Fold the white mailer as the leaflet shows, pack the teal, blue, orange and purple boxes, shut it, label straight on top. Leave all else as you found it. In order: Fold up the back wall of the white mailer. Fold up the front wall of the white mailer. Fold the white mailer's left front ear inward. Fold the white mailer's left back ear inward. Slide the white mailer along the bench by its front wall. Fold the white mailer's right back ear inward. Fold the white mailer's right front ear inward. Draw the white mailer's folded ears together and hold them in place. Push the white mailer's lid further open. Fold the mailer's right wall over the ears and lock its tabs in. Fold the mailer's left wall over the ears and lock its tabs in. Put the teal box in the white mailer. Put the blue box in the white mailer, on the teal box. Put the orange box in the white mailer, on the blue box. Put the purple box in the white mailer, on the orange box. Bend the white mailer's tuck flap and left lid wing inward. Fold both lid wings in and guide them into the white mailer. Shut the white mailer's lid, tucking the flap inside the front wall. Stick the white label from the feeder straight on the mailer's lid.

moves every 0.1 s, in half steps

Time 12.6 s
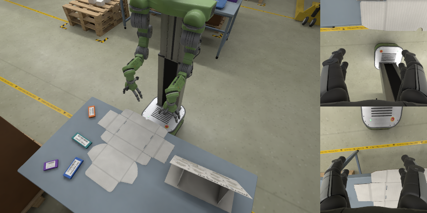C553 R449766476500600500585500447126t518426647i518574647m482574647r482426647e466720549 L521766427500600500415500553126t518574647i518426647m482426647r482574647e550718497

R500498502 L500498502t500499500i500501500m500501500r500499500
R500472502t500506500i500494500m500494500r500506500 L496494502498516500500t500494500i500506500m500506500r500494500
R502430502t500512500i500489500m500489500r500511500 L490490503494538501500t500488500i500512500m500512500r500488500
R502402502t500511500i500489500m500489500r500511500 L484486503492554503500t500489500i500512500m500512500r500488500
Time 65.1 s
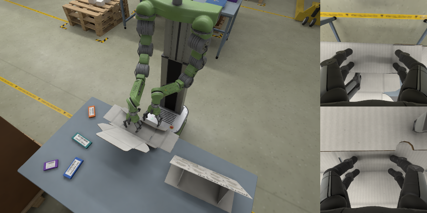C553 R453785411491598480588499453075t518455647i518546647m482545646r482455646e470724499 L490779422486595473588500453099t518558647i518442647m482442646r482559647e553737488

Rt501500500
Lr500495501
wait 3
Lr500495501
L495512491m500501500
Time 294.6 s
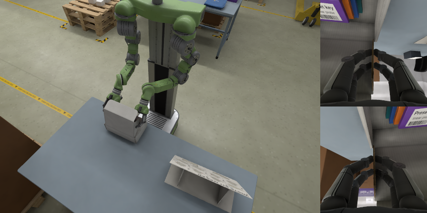C553 R413751420461560430587498450000t518495646i518508646m482508646r482495646e448726537 L465751395470560426593501463000t519505647i518492646m482492646r482506645e542726488

R511522517475498512500 L507520517475500512500
R509522515477500512500 L505520516477500510500
R509522515479500510500 L505520514479500510500
R509522513479500510500 L505520512479502510500
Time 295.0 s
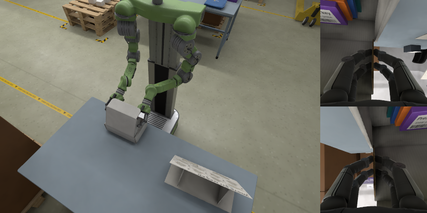C553 R415754423457546422587497451000t518495646i518508646m482508646r482495646e449727548 L467754398467547418593502463000t519505647i518492646m482492646r482506645e550727494

R507522513479500510500 L505520512479502510500
R507524511479498510500 L505520512477500512500
R505524510479498510500 L503522510477500512500t500485492i500520489m500516492r500485493
R505524510479500510500 L503522510479500510500
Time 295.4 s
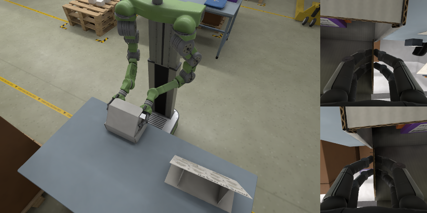C553 R416757425455527415587496452000t518495646i518508646m482508646r482495646e448729554 L468757401463528411593503462000t519505647i518492646m482492646r482506645e556729496

R505526509479500510500r500517491 L503522510479500510500
R505526509479500510500 L503522508479500510500
R505524509481500510500 L503520508481502508500
R506516505488498505500 L499512506487502507500
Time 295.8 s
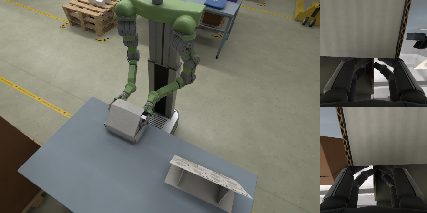C553 R417761427453511412588495452000t518495646i518508646m482508646r482494646e447732556 L469761402461512409592504461000t519505647i518492646m482493646r482506646e558731495

hold
R502506500500500500500 L500502502
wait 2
Lt500489495i500516493m500512495r500488495
Lt500496499i500506498m500504499r500496499
Lt500501500i500499500m500499500r500501500
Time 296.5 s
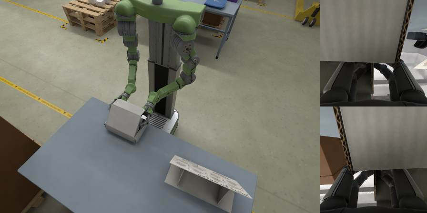C553 R417761427453510412588495453000t518495646i518508646m482508646r482494646e447732556 L469761403461511409592505461000t519505647i518491647m482492646r482507646e558732495

Lt500501500i500499500m500499500r500501500
Lt500502499i500498499m500498499r500501499
Lt500502499i500498499m500498499r500502499
Lt500507499i500494500m500494500r500505500
Lt500512499i500490500m500489501r500512500
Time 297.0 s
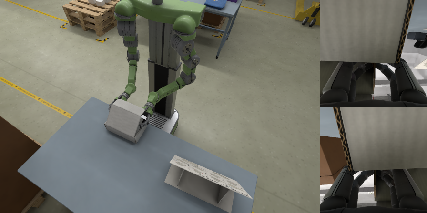C553 R417761427453510412588495453000t518495646i518508646m482508646r482494646e447732556 L468761403461511409592505461007t519511647i518488646m482489645r482511646e558732495

Lt500512499i500493500m500491501r500513500
Lt500509499i500496500m500495501r500507500
Lt500501500r500501500
Lt500497501r500498501
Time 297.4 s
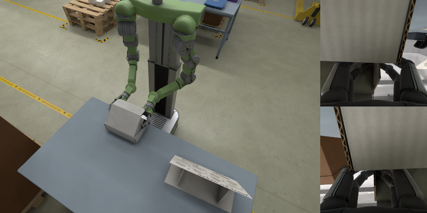C553 R417761427453510412588495453000t518495646i518508646m482508646r482494646e447732556 L468761403461511409592505461026t519523646i518481646m482481647r482521646e558732495

hold
hold
hold
L512496521
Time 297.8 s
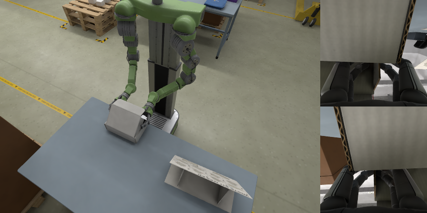C553 R417761427453510412588495453000t518495646i518508646m482508646r482494646e447732556 L468761403461511409592505461022t519519647i518481646m482481647r482519647e558732495

L522492542
L527490555
L529490555500500498500
L536490547504502496500
